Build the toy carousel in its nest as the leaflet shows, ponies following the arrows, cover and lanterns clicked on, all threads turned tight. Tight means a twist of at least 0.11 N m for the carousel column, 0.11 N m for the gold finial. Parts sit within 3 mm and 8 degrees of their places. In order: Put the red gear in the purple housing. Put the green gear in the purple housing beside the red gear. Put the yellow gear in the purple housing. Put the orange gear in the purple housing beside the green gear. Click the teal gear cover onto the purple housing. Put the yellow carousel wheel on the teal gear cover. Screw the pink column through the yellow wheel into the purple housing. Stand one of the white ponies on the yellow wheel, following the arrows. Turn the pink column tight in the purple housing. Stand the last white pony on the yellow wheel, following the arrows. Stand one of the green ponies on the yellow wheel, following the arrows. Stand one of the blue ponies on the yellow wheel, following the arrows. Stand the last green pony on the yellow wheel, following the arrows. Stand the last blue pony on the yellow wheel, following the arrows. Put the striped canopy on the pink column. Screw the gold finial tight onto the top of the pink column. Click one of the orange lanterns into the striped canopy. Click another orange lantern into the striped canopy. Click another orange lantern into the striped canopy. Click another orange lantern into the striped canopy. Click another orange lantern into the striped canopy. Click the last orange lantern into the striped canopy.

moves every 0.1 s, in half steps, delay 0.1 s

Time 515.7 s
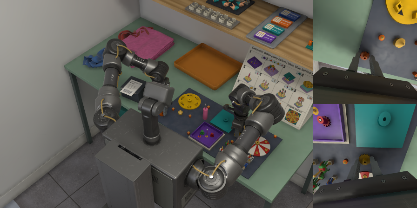C545 R592885572500600500547500588030e605785518 L497885612500600500579500439029e444785622

hold
R500500500500500500478 L500500500500500500478
hold
hold
hold
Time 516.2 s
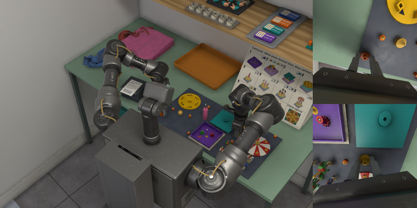C545 R592885572500600500547500588028e605785519 L496885612500600500579500439024e444786622

hold
hold
hold
R500500500500500500496
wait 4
R499490498
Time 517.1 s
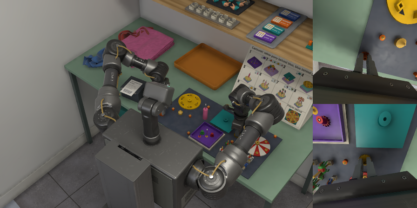C545 R592885572500600500547500588011e605785519 L496885612500600500579500439011e444786622

R494478499
R476462499500498500500
R450454498500496500500
R419450497500492500500
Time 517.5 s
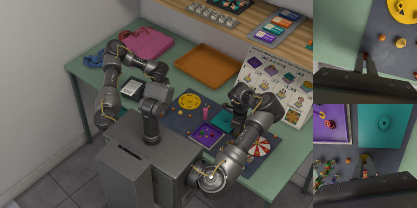C545 R589880572500600500546500589011e604782518 L496885612500600500579500439011e444786622

R398448499500488500500
R389448498498484501500
R389448498498482501500
R402454498500482500500
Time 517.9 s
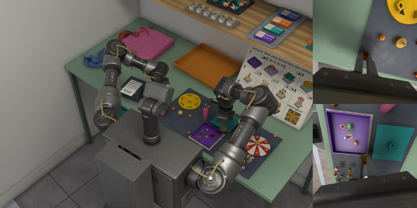C545 R570870571500600500538500592011e597775521 L496885612500600500579500439011e444786622

R415464498500486500500
R438482498
R455502497
R474514500
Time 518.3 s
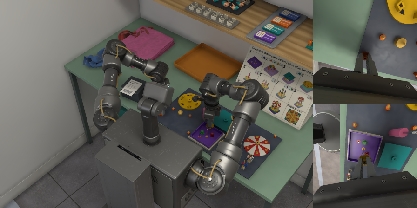C545 R555864571500600500531500595011e589770524 L496885612500600500579500439011e444786622

R490518500
R498512501
R500506500500498500500
hold
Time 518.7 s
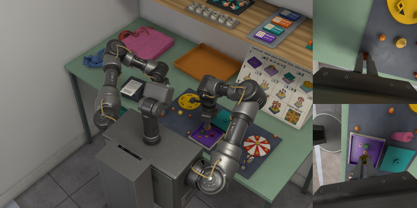C545 R553867571500600500531500595011e587772526 L496885612500600500579500439011e444786622

hold
hold
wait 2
R502508499
R502518499
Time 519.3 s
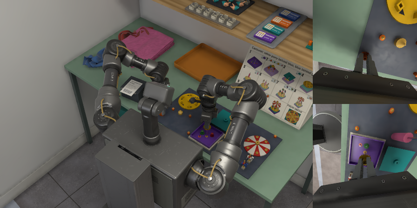C545 R553867571500600500530500595011e587772526 L496885612500600500579500439011e444786622

R502528499
R500532500
R500538500
R500544500
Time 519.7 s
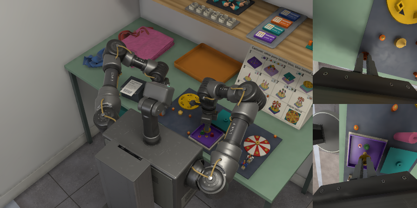C545 R553873571500600500530500595011e587775527 L496885612500600500579500439011e444786622

R500546500
R500544500
R500536500
R500528500
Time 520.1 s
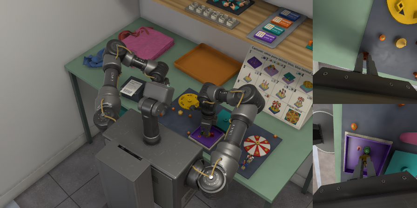C545 R553881571500600500530500595011e587781530 L496885612500600500579500439011e444786622

R499516498
hold
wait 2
R500500500500500500510
R500500500500500500507
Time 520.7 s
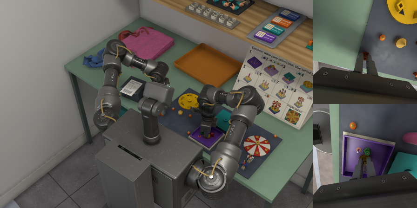C545 R553884571500600500531500595011e587784530 L496885612500600500579500439011e444786622

hold
hold
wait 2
R502488499
R502472499e498476494 L502498499
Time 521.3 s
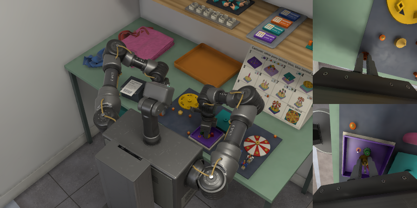C545 R553884571500600500531500595018e587784530 L496885612500600500579500439011e444786622

R502444499e497454487 L509496493500502500500
R504418499 L519494482500506500500
R520390500 L535490467500510500500
R542378498 L553486451500514500500
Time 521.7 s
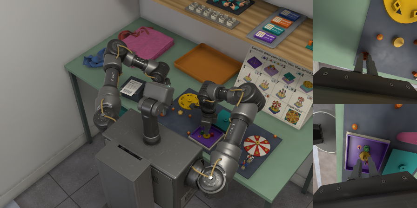C545 R553875571500600500531500595018e587776528 L498885611500600500578500437011e445786622

R575390495 L575480433500518500500
R605414494 L591474421500522500500
R631450491498502501500 L600472414500526500500e615472465
R642478493 L603472411500526500500
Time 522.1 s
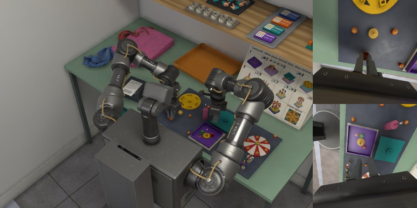C545 R565854570500600500530500595018e593763518 L511881600500600500570500429011e460784619

R637498494 L602472412500524500500
R625506494 L596474415500520500500
R600506495 L586476425500516500500
R580504495 L573482435499512498500
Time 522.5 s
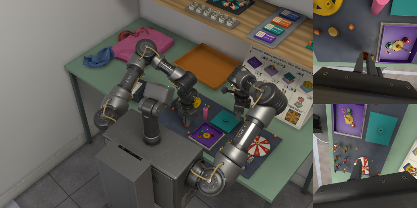C545 R592852569499600500531501595018e602762510 L531876583500600500558500419011e483779610

R554502498 L556496451
R534502498 L540510463499504498500e545504470
R516502500 L522520480
L509520493
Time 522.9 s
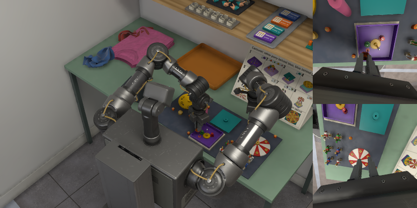C545 R604852568499600500531500595018e605764508 L542874572500600500553500415011e495779602

hold
L500504500
hold
hold
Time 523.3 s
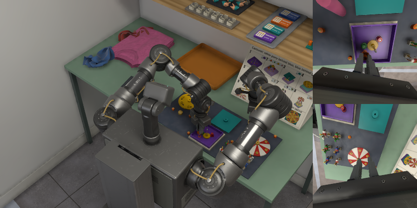C545 R605852569500600500531500595018e605764508 L544877571500600500553499415011e497780601

hold
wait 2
L498508501
L500516500
L500526500
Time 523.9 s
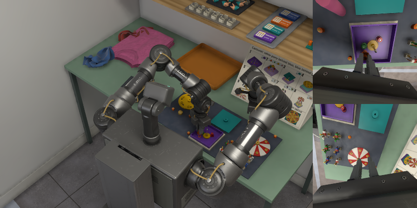C545 R605852568500600500531500595018e605764508 L544878571500600500553500415011e497781601

L500528500
L500526500
L500522500
hold
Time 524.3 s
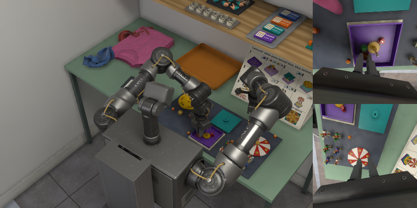C545 R605852569500600500531500595018e605764508 L544883571500600499553499415011e498784601

L500506500
L500500500
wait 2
L500500500501500502510
L500500500501500502507
hold
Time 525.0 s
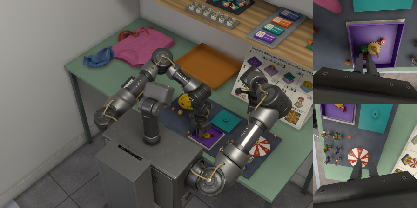C545 R605852568500600500531500595018e605764508 L544884571500600500553500415011e499786601

hold
hold
hold
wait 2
L500488500
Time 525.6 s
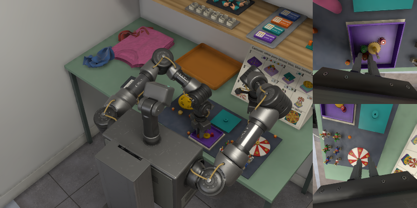C545 R605852568500600500531500595018e605764508 L544884571500600500553500415018e499786601

R498500501 L500472503
R493504508 L498450514
R484512515500500500526 L493438531500500500524
R471528531 L489446567
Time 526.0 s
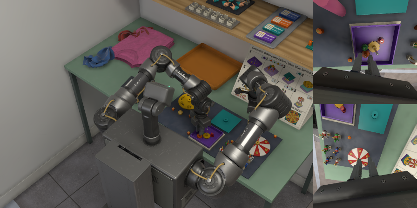C545 R604853569500600500531500595018e605764509 L544878573500600500553500415018e498782601

R457542546 L484470599
R441558564 L482494626
R428568577 L480508640
R425568577 L480514646e454508529
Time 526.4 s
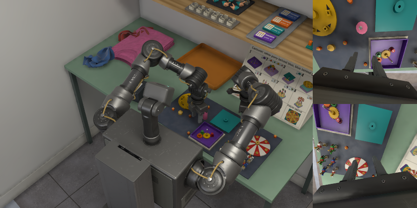C545 R595862579500600499531501595044e599770517 L541873592500600500553500415042e488778606

R432562569 L478516644e466512522
R446552555 L481512634e477514516
R458542543 L484512622e486516511
R471528531 L486510602
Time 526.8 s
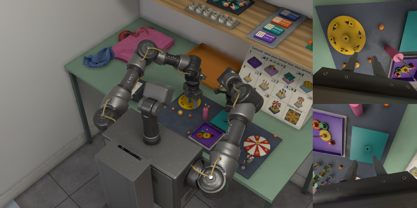C545 R583873591500600499531501595044e586782531 L537875619500600499553500415042e481780611

R482516519 L489508583
R492506509 L494504553502500499500e499522506
L498502532e499520506
R500500500 L498502514e497514505
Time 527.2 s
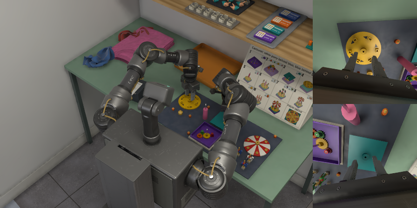C545 R580876595500600500531500595044e580786534 L535877634500600500553500415042e481784612

hold
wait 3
L500498500
hold
hold
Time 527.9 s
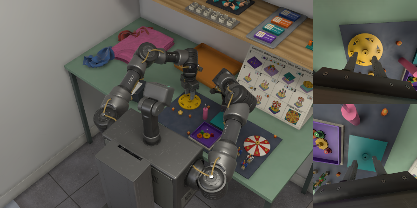C545 R580876595500600500531500595044e580786534 L535877635500600500553500415042e481785613

hold
R500508500 L502506499
R500516500 L502516499
R501530502 L502532499
R501536502e504534505 L502540499
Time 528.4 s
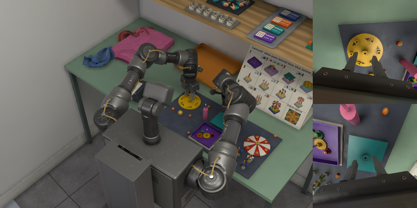C545 R580878595500600500531500595044e580787535 L535879635500600500553500415042e481786613

R500534500e505534503 L502536499
R500524500e504524502 L500524500
Re501512502
hold
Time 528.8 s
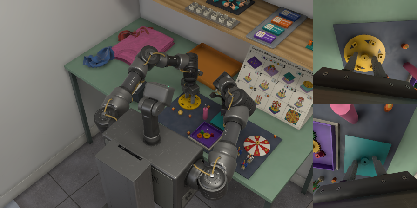C545 R580884595500600500531500595044e580793535 L535885635500600500553500415042e482791613

hold
R500500500500500500460 L500500500500500500472
R500500500500500500460
R500500500500500500460 L500500500
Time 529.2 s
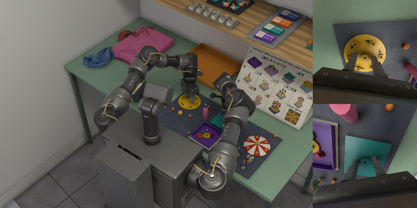C545 R580884595500600500531500595035e580794536 L535885635500600500553500415036e482791613

R500500500500500500473
hold
hold
L500500500500500500492
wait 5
L500502500
hold
hold
R500486500
R499472498
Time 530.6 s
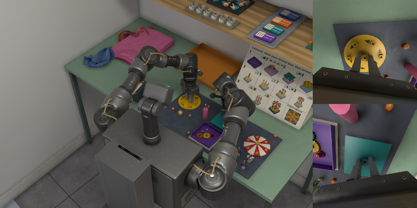C545 R580884595500600500531500595022e580794536 L535885635500600500553500415020e482791613

R491444492
R478428479
R454420457
R432428436
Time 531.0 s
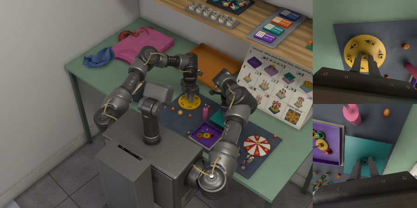C545 R578875594500600500531500595022e582787534 L535885635500600500553500415020e482791613

R422444427
R426462428
R439486441
R454502457
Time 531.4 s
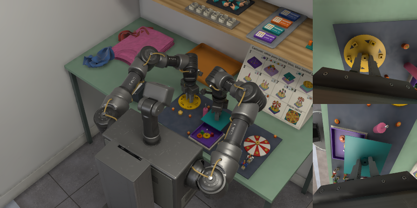C545 R565864581500600501531499595022e588776527 L535885635500600500553500415020e482791613

R474514477
R490520490
R498516497
hold
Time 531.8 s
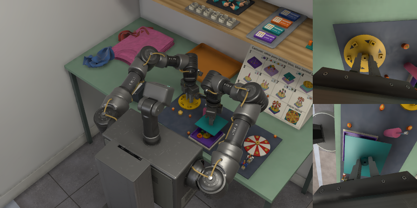C545 R558866575500600500531500595022e590776526 L535885635500600500553500415020e482791613

hold
R500500500
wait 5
R493500495
R486500488500502500500
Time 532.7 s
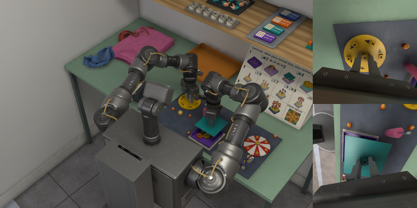C545 R558867575500600500531500595022e590777527 L535885635500600500553500415020e482791613

R476500483
R473500478
R476508483
R487516490
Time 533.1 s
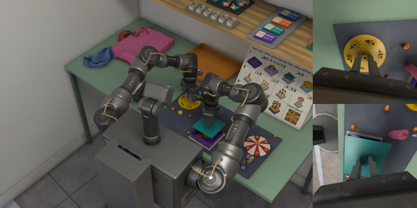C545 R554867572500600500532500595022e590777527 L535885635500600500553500415020e482791613

R495524497
R499524498
R500522500
R500518500
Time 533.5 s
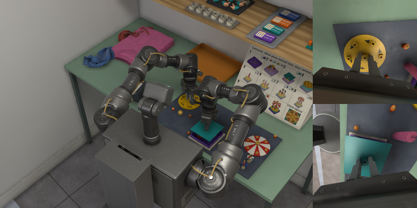C545 R553871571500600500532500595022e590779527 L535885635500600500553500415020e482791613

R500510500
R500504500
hold
hold
R500510500500500497500
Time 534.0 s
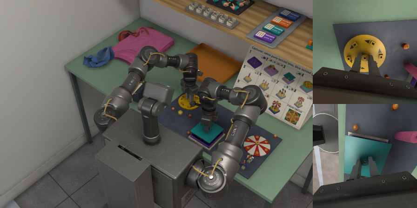C545 R553873571500600500532500595022e590781528 L535885635500600500553500415020e482791613

R500518500499500496500
R500524500498500494500
R503520500498500494500
R502514499
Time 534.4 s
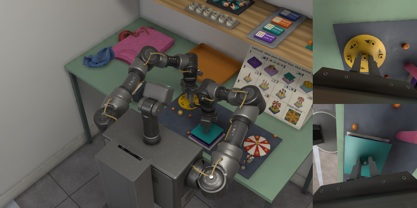C545 R553876571502600499532500595022e589783529 L535885635500600500553500415020e482791613

R500506500
R497504500
hold
R497502500501500502500
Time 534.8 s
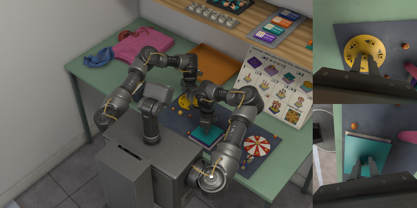C545 R553878571504600499532500595022e587784530 L535885635500600500553500415020e482791613

R497502500501500504500
R500504500502500506500
R500506500502500506500
hold
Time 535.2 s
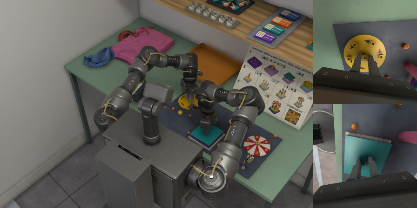C545 R553879571502600500532500595022e589784530 L535885635500600500553500415020e482791613

hold
hold
R500504500
R500510500
R500514500
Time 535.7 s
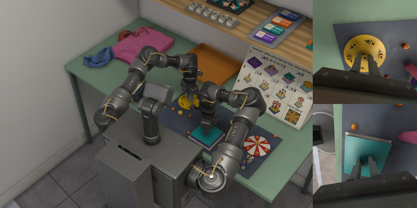C545 R553879571500600500532500595022e590785529 L535885635500600500553500415020e482791613

R500518500
R500522500
R500526500
R500524500498500501500
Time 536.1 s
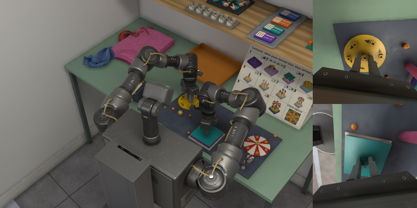C545 R553880571501600501532499595022e590786529 L535885635500600500553500415020e482791613

hold
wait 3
R500514500
R499506498
R499500498
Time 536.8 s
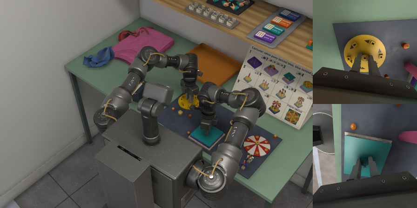C545 R553880571500600500533499594022e590786529 L535885635500600500553500415020e482791613

R499494498
R499492498
hold
hold
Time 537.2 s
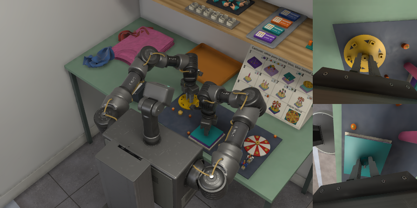C545 R553879571500600500533500595022e590785529 L535885635500600500553500415020e482791613

hold
L500502500500500500504
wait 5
R500502500
R500504500498500501513
R500504500
hold
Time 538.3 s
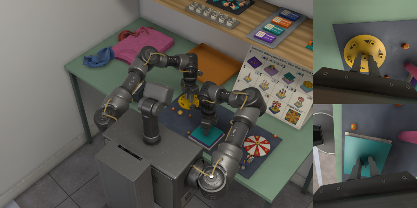C545 R553880571500600500533500594025e590786529 L535885635500600500553500415020e482791613

R500502500
hold
hold
hold
R502488499 L500490500
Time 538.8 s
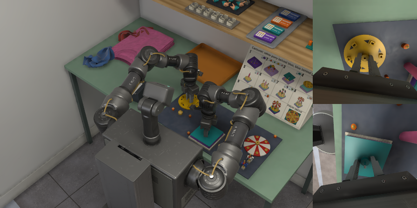C545 R553880571500600500533500595035e590786529 L535885635500600500553500415020e482791613

R505476496500502500494 L500476500
R519458482502518499500 L500446500
R536448464502540499500 L501422494
R554442450500572500500e554448445 L505396483
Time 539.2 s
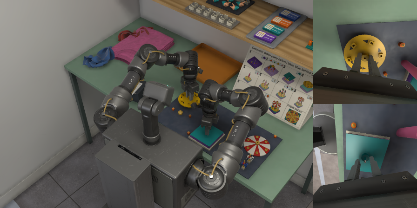C545 R555875569500600500539500592029e591783528 L535879635500600500553500415020e481788613

R564444442500598500500e559450436 L510382464
R569444438500616500500e558446429 L518388435
R567444437500622500500e557450424 L525410409
R567442437498624501500e552450421 L531444384e513448472
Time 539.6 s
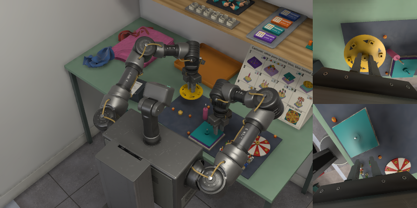C545 R567864558500600501587499549029e603774516 L537858627501600500553500415020e479775610

R566444438498624501500e544450417 L537474372e525458467
R569444438500624500500e542456414 L538496364e535474467
R570446437499624498500e535454412 L536508362e545492470
R571454434497624500500e534460410 L538512364e552502469
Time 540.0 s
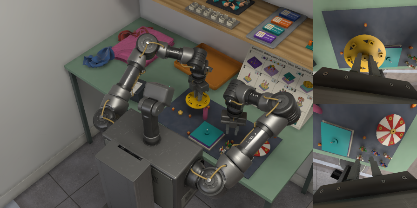C545 R580853546500600501595500469029e612764500 L544853603500600501553500415020e484766604

R571466434498624501500e535476412 L537516366e558506464
R567498437500622500500e542506424 L534522382
R562530443500624500500e544532440 L528534399500502500500
R546566459497624500500e541550468 L518548432
